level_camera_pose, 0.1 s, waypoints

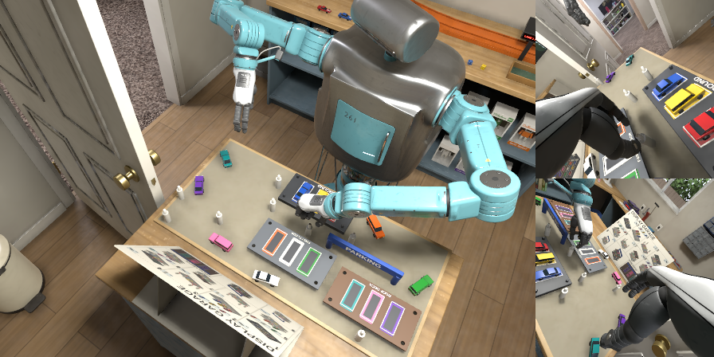R -44 800 803, 0 100 0, -21 0 -98, 80, tips 15 0 124, 21 94 125, 4 94 125. L 139 953 559, 0 100 0, 88 0 -47, 18, tips 15 -22 124, 15 -67 125, 6 -43 74. Base. Camera 1910, 2 81 59, 100 -2 0
R489700451500600500479500402080t500500500i500500500m500500500 L535738390500600500588500453018t500500500i500500500m500500500 B500500500

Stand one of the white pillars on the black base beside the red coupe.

R489700451500600500478500402080i500499500 L535738390500600500588500453012t501495500i500504499
